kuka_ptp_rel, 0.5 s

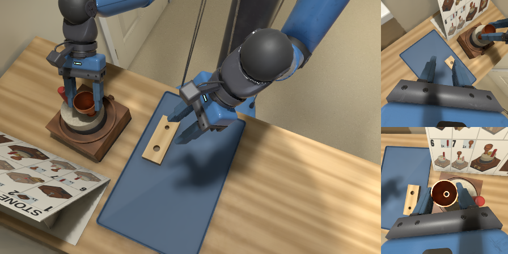R joints -2 3 113 15 -82 157, 557 -143 193, 53 27 -80, 46 -89 1, 55. L joints -4 9 129 20 -106 157, 519 114 305, 46 -36 -81, -61 -79 0, 40. Torso joints 792. Base. Camera 703 234 805, -36 -19 -91, -56 82 5

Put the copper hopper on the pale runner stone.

R: PTP_REL {A1 0.01, A2 -0.41, A3 -1.02, A4 0.07, A5 1.37, A6 -0.38}
R: GRIP(69.7)
